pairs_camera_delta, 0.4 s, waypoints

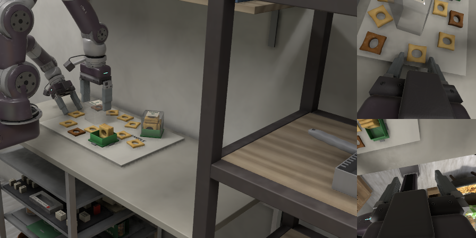R -261 -53 1526, -5 92 38, 74 29 -61, 94. L -451 -42 2046, 49 86 -11, -64 27 -72, 63. Base. Camera 796, 5 -92 -38

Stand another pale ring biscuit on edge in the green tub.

R: position x=+0 y=+0 z=+0 rotation rx=+0.1 ry=+0.0 rz=+0.0 | L: position x=+0 y=+2 z=+0 rotation rx=-0.1 ry=-0.1 rz=-0.1 grip=-3 | base forward=+0 left=+0 turn_left=+0.0
